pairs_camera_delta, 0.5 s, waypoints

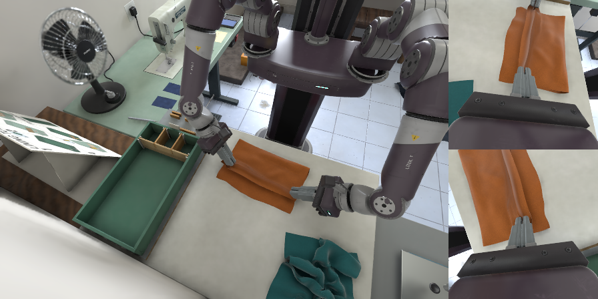R 18 36 709, 48 72 51, -60 69 -41, 3. L 210 126 642, -64 7 77, 47 -75 46, 2. Base. Camera 657, -4 -54 -84

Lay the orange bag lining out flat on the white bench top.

R: position x=-3 y=+18 z=+15 rotation rx=+0.1 ry=+0.1 rz=-0.1 grip=+7 | L: position x=-2 y=+16 z=+16 rotation rx=+0.2 ry=+0.1 rz=+0.1 grip=+15 | base forward=+0 left=+0 turn_left=+0.0
